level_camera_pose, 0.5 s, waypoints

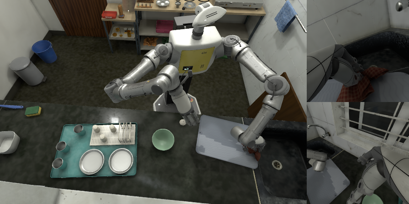R 185 721 382, 45 88 16, 21 7 -98, 104, tips 9 -10 133, 25 112 135, 7 113 135, -11 113 131. L 682 1112 295, 34 90 -26, -94 32 -10, 0, tips 17 -41 134, 26 -56 136, 4 -52 136, -11 -51 129. Base. Camera 1137, -1 86 52, 100 1 0
R546680345545588516521507402104t500500500i500500500m500500500r500500500 L670778324534590474406532490000t500500500i500500500m500500500r500500500 B500500500

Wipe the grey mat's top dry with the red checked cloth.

L673779329535590475406533489000t505464482i494524488m502513493
